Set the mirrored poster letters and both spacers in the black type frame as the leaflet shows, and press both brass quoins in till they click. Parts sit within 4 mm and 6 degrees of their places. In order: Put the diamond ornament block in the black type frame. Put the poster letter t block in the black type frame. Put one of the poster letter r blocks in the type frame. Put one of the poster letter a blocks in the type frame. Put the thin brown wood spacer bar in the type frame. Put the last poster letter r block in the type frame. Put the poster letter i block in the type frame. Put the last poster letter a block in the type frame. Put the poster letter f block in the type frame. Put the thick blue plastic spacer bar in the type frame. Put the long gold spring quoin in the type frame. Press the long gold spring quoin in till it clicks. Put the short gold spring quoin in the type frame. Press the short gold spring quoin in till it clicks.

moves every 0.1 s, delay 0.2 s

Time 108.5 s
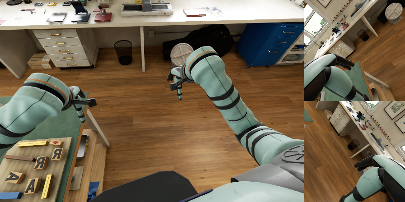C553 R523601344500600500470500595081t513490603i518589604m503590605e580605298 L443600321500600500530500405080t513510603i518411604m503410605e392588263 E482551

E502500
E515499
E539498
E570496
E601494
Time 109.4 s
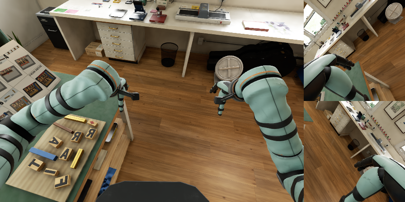C552 R565601326500600500510500600081t513490603i518589604m503590605e600606261 L482600335500600500490500400080t513510603i518411604m503410605e413588302 E505549

E639492
E618493
E589495
E554497
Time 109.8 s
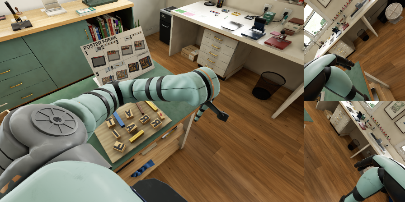C549 R609602265500600500569500573081t513490603i518589604m503590605e597607192 L550601323500600500431500427080t513510603i518411604m503410605e475589339 E543547

hold
hold
hold
hold
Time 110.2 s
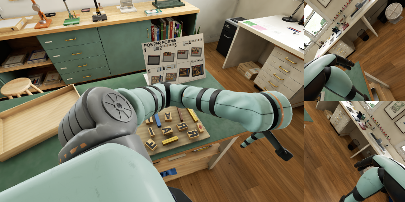C548 R614603230500600500588500548081t513490603i518589604m503590605e581607164 L575601304500600500412500452080t513510603i518411604m503410605e509589341 E561546

hold
hold
L496508508500510500500t500499500i500501500m500502500
L492517517500521500500t500493501i500507501m500507500
L489524525500529500500t500488501i500512501m500512500
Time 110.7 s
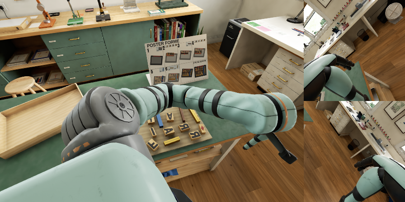C547 R614603228500600500588500547081t513490603i518589604m503590605e580607163 L576602303500600500411500455080t513510603i518411604m503410605e510590341 E561546

L488528530500535499500t500492501i500512501m500512500
L488530532500537499500t500495500i500505500m500505500
L488531532500537499500t500495500i500503500m500504500e462503503
L489531530500536499500t500489500i500505500m500503500e474502501
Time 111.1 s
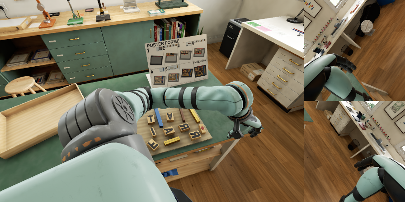C548 R615603228500600500588500547081t513490603i518589604m503590605e580607163 L572614314499600500400499500064t513500605i518424606m503423605e490597344 E561546

L489530530500536499500t500499500i500501500m500502500e487499501
L489530531500537500500t500492500i500505500m500504500e498499501
L488530530501537500500t500502500i500499500m500501500e508499501
L488530530501537499500m500499500e516498501
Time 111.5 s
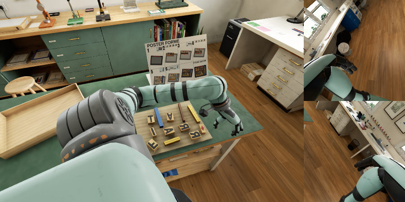C548 R615603228500600500588500547081t513490603i518589604m503590605e580607163 L567628329500600499415500553055t513494605i518427606m503426605e478597345 E561546

L489529530501537500500e524497500
L489528528501535500500m500499500
L490526526501533500500
L492520521501527500500
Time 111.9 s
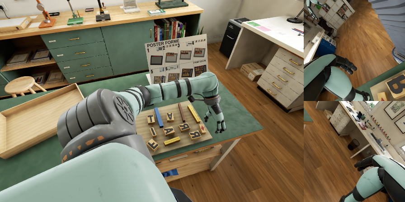C548 R615602228500600500588500547081t513490603i518589604m503590605e580607163 L563642342500600499457501590056t513495605i518427606m503426605e484596345 E561546

L494515515501520500500
L496507508502511501500
L498501501502504501500
L499498499
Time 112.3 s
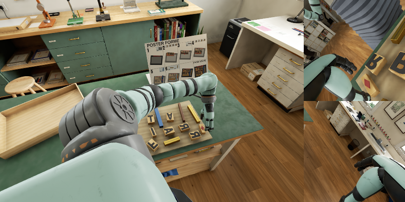C548 R614602228500600500588500547081t513490603i518589604m503590605e580607163 L559651351501600498491502600056t513495605i518426606m503426605e496594344 E561546

hold
hold
hold
L500498499
L500497499
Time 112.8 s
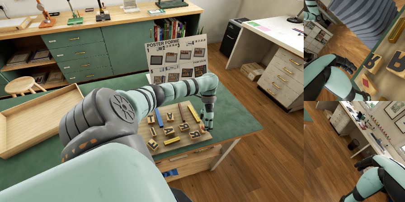C548 R614602228500600500588500547081t513490603i518589604m503590605e580607163 L559651351500600500493500600056t513495605i518426606m503426605e497594344 E561546

hold
hold
hold
L500506496
L500514493
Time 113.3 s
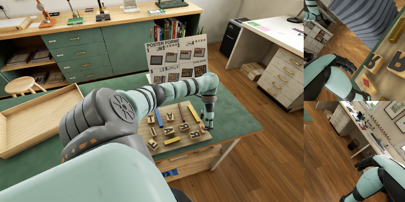C548 R614602228500600500588500547081t513490603i518589604m503590605e580607163 L559651351500600500493500600056t513495605i518426606m503426605e497594344 E561546

L500516495
L500516498
L499512499
L499507499
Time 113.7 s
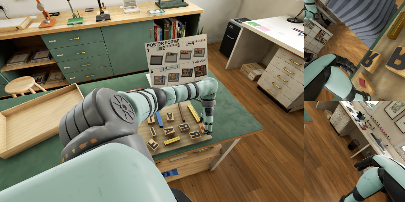C548 R614602228500600500588500547081t513490603i518589604m503590605e580607163 L560657349500600499493501600056t513495605i518426606m503426605e498596342 E561546

L499503499
hold
hold
hold
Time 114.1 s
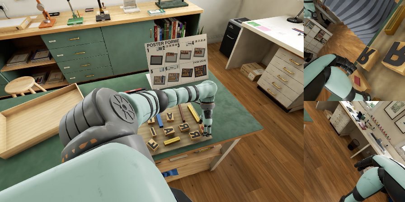C548 R614602228500600500588500547081t513490603i518589604m503590605e580607163 L560661349500600500493500600056t513495605i518426606m503426605e500597340 E561546

Lt500496500i500504500m500505500
L499499500
Lt500496500m500505500
Lt500496500i500504500m500505500
Lt500496500i500504500m500505500
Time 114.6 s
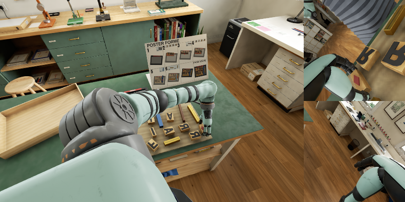C548 R614602228500600500588500547081t513490603i518589604m503590605e580607163 L560661349500600500493500600050t513492605i518430606m503430605e500597340 E561546

L500497499t500501500i500504500m500499500
L499490499t500497500i500501500m500501500
L498482500500498500500t500491499i500503499m500502499
L490477505500491500500t500487499i500505499m500504499
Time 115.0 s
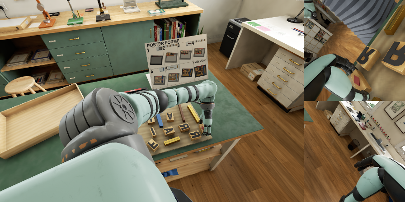C548 R614602228500600500588500547081t513490603i518589604m503590605e580607163 L560660349500600500493500600048t513493605i518432606m503431606e500597340 E561546

L480476510500484500500
L468485517500474500500t501488499i500507499m500506499
L459495522499466500500
L456498524499463499500
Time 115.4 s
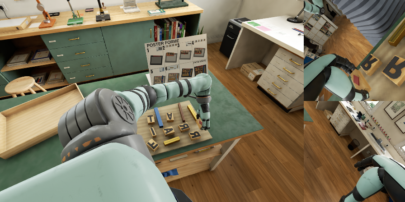C548 R614603228500600500588500547081t513490603i518589604m503590605e580607163 L554651353500600501475499597046t513490605i518432605m503432605e489596345 E561546

L456499525500463499500
L456499525500463500500
L456499524500463500500e448497486
L457499524500463500500
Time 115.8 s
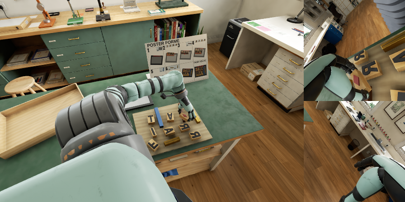C548 R615602228500600500588500547081t513490603i518589604m503590605e580607163 L536651364500600500427500568045t513490605i518432605m503432605e463595345 E561546

L457499524500463500500
L456499524500463500500
L456499524500463500500
L457499523500463500500
